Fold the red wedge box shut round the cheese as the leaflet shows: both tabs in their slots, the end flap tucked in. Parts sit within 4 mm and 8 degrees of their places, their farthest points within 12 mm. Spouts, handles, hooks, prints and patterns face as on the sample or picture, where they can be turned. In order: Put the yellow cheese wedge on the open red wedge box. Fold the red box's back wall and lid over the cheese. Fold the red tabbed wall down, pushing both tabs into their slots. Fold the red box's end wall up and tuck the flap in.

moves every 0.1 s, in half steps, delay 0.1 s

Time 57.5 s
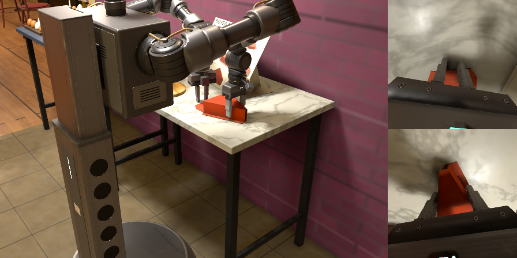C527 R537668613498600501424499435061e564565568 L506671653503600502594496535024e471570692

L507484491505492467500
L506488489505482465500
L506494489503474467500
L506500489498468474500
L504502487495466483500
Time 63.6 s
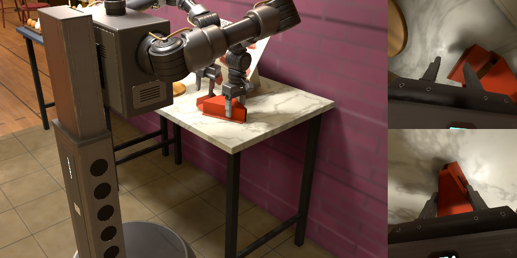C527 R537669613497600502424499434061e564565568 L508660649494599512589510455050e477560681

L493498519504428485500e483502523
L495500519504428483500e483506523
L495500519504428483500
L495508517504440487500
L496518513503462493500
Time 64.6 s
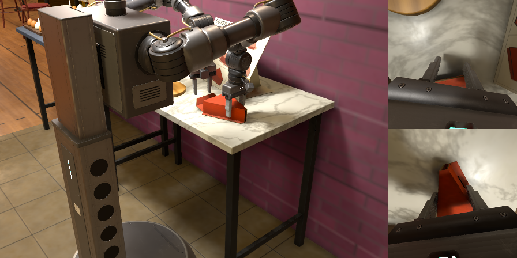C527 R537669613497600502425499434061e564565568 L506663655501599514596496527050e474564687

L505508495
L507508491
L508502489
L512496486
L516492483
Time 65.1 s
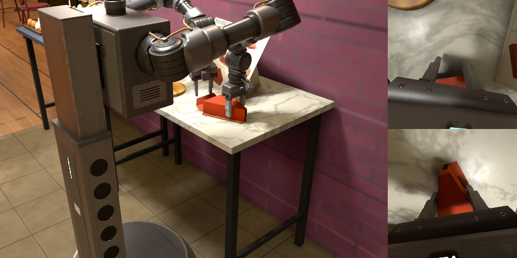C527 R537669613497600502424499434061e564565568 L508664653500599514596496526050e476565685

L517494481
L517498479500500498500
L516504483499500492500
L512510488499502482500
L511516492499504468500
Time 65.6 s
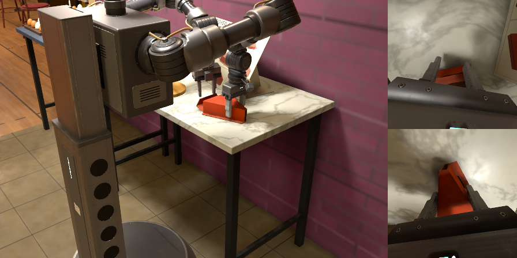C527 R537669613497600501424499435061e564565568 L511664649506599514596491526050e478565683

L509518493498504458500
L510512488497502468500
L510502486498502484500
L513496482500502488500
L515494481500504484500e505498493
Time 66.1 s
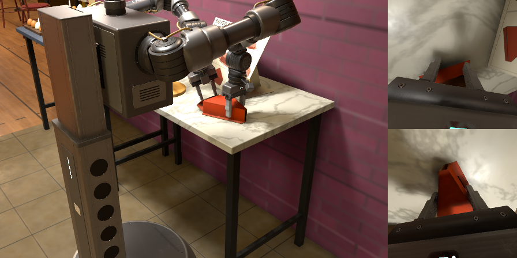C527 R537669613497600501424499435061e565565568 L514665646529595513591468525050e476568686

L516494483500510486500
L516492485499514494500
L516492483498512500500
L515494481496504501500
L513496482494492499500
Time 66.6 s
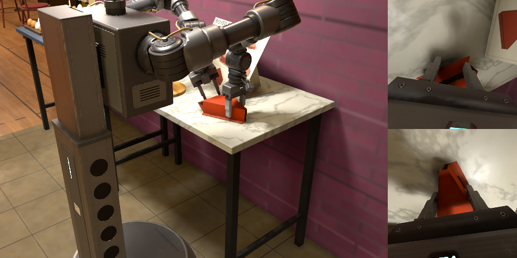C527 R537669613497600501424499435061e565565568 L517663643534593510591464520050e476567685

L508498485494478499500
L504498487494472499500
L502498488494470499500
L502498490491472495500
L503498491486472488500
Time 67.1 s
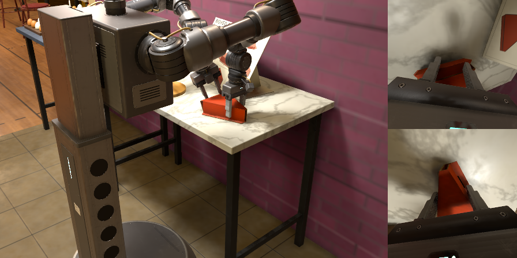C527 R537669613497600502425499434061e565565568 L518662640534593512584464541050e479567682

L503494493479476479500
L505494495473478472500
L505494495471478472500e461530552
L505496495474480476500
L505498495481488485500
